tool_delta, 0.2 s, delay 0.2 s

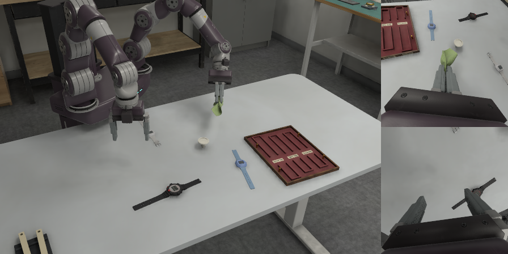R -191 702 990, 0 100 1, 100 0 1, 94. L 122 748 1311, -6 71 -70, -100 -2 6, 6. Base. Camera 869, 0 56 83, 100 -1 0

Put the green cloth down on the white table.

R500500500500500500500 L474497565502500500501 B500500500
